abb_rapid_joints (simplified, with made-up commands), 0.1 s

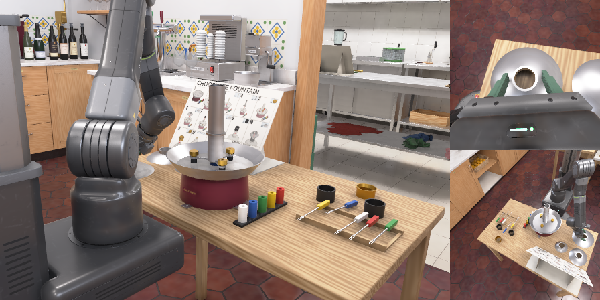R joints -39 45 95 62 40 65, 368 376 798, -16 60 -78, 97 26 0, 70. Torso joints 399. Base. Camera -366 -697 1219, 72 63 -29, 67 -75 3
MoveAbsJ [-39.2,45.1,95.0,61.9,40.2,65.2], v10, fine, tool0;
g_MoveTo 70.2;
Set_torso [399.2];
Set_base [0.0,0.0,0.0];

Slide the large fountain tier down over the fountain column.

MoveAbsJ [-39.2,45.1,95.0,62.2,40.2,64.7], v20, fine, tool0;
Set_base [0.1,0.1,0.0];
